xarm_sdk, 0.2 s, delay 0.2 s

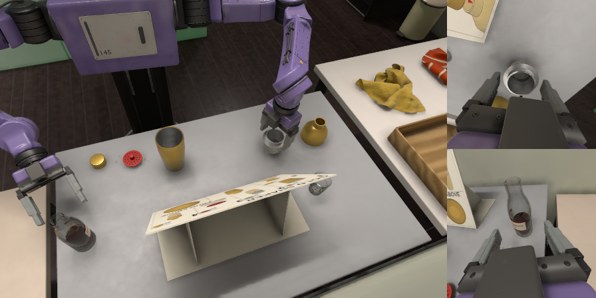R 603 -182 90, 83 37 -43, 41 -91 1, 90. L 473 413 63, 0 0 -100, -89 -45 0, 84. Base. Camera 934 114 738, -54 16 -83, 22 97 4
right.set_servo_cartesian([603.4, -182.2, 90.0, 178.9, -64.8, 25.1])
right.set_gripper_position(816)
left.set_servo_cartesian([472.9, 412.9, 62.6, 180.0, 0.0, -63.1])
left.set_gripper_position(764)
base.move(0.0, 0.0, 0.0)

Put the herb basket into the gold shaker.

right.set_servo_cartesian([603.3, -182.0, 90.1, 178.7, -64.8, 25.2])
left.set_servo_cartesian([473.1, 412.9, 61.6, 180.0, 0.0, -63.1])
left.set_gripper_position(402)
base.move(0.1, 0.0, 0.0)
